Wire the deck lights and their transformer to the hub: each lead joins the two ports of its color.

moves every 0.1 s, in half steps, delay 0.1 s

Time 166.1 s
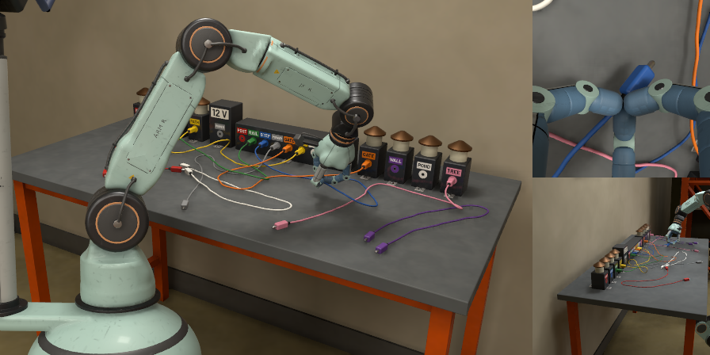C522 R535633579479588541556476579002t500492632i509505630m494506633e469547539

R502468486498478482500t500504498i499499500m505494496
R504464477496468478500i500500501
R504466465493460477500
R505474453491454477500
R502484449488450479500
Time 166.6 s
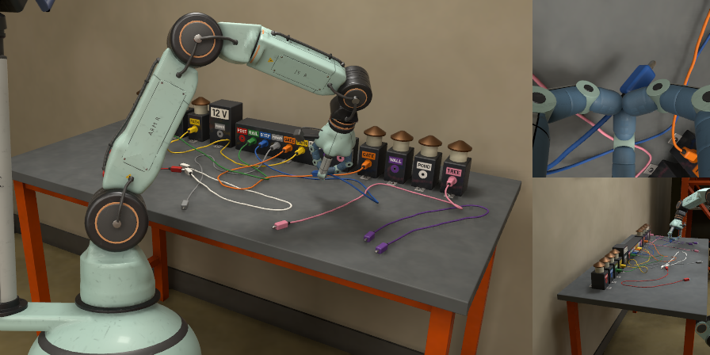C522 R536625573485593533527472592002t500492633i509505631m494506634e464544537

R502492447486444483500t500505497i499500499
R503498451485444488500i498499499m506493495
R501502452485444490500t500506496i497499498m507493494
R499506454485442494500t500507496i497498498m508492493
R499510454484442498500t500507495i496498497m509492492
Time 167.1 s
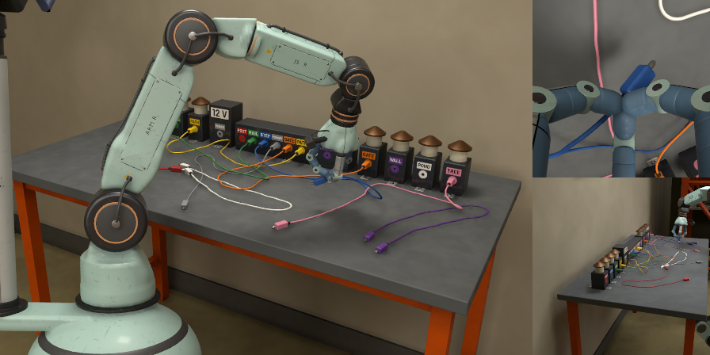C522 R536624559486598514474483595001t500492633i508505630m494507634e463543537

R499514456484444500500t500508494i495497496m510491491
R497518458484444504500
R495520458485442508500t500508495
R493524458485442512500
R491528459486444516500
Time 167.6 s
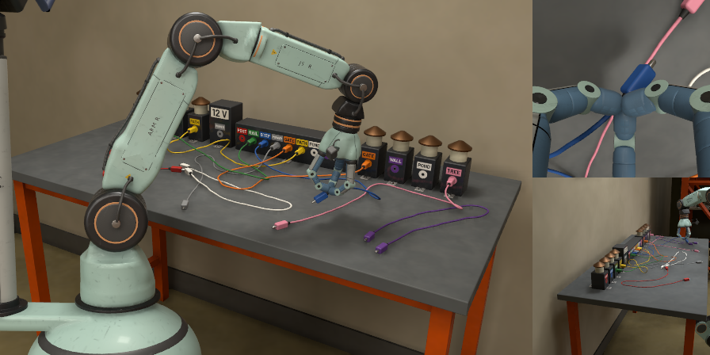C522 R536628546481598491429493570000t500493633i508504630m494507634e466545538

R493532456486446520500
R493536456489450523500
R491538459491458523500
R490536463490470521500
R490532467494486517500t500507495i496498497m509491492
